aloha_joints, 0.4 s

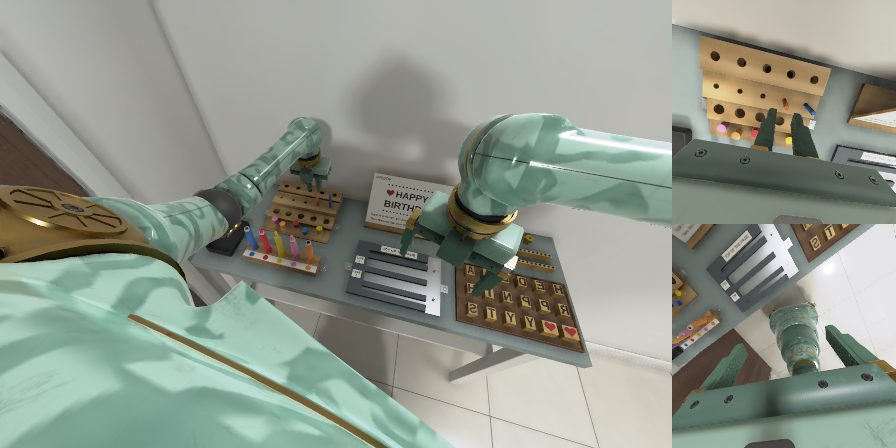R joints 100 9 -97 106 126 -99 126, 348 25 1130, 0 0 -100, 0 -100 0, 110. L joints 36 32 -14 65 64 -104 -129, 529 445 929, 16 6 -99, 35 -94 0, 22. Torso joints 458. Base. Camera 93 44 1488, 50 36 -79, 59 -81 0
[0.631, 0.565, -0.236, 1.135, 1.123, -1.819, -2.257, 0.20, 1.747, 0.157, -1.698, 1.844, 2.193, -1.724, 2.200, 1.00, 0.458, 0.000, 0.000, 0.000]

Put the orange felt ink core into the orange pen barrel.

[0.664, 0.540, -0.263, 1.039, 1.066, -1.724, -2.320, 0.20, 1.746, 0.157, -1.698, 1.843, 2.193, -1.723, 2.199, 1.00, 0.457, 0.000, 0.000, 0.000]
